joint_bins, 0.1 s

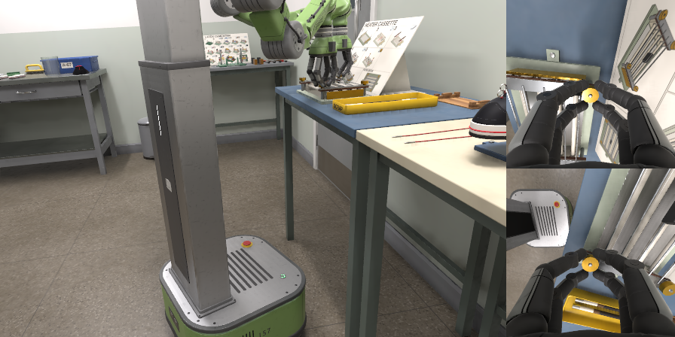R joints -27 -19 53 83 113 156 139, 402 -33 890, 0 0 -100, 100 2 0, 7, tips 18 -12 147, 18 11 146, -18 11 146, -18 -11 146. L joints -7 31 23 50 47 -130 -142, 630 125 890, 1 0 -100, 96 -28 1, 7, tips 18 12 146, 18 -10 145, -18 -11 146, -18 11 146. Torso joints 732. Base. Camera -446 -997 1055, 46 81 -35, 86 -51 -6

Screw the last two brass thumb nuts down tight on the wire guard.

127 120 144 113 140 113 96 39 128 130 128 128 126 129 128 129 128 128 128 128 128 133 115 138 129 125 175 45 128 126 128 128 127 129 128 129 128 128 127 128 129 128 128 128
